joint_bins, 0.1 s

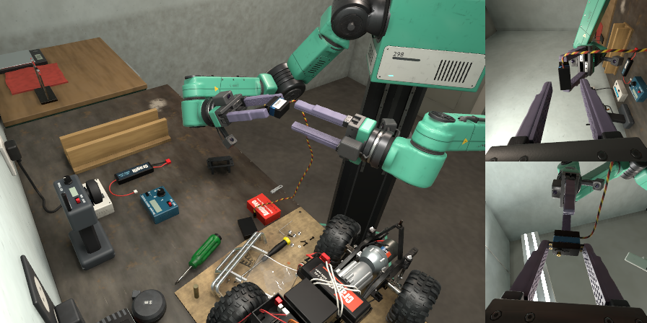R joints -11 28 53 91 148 -101 -62, 352 -352 313, 39 81 43, -92 39 8, 51. L joints 60 -3 -61 69 133 -54 20, 379 -289 312, -40 -92 4, -10 0 -99, 42. Torso joints 878. Camera 997 -299 699, -76 -12 -64, -18 98 2

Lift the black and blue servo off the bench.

128 128 128 128 128 128 128 131 128 128 128 128 128 128 128 134 128
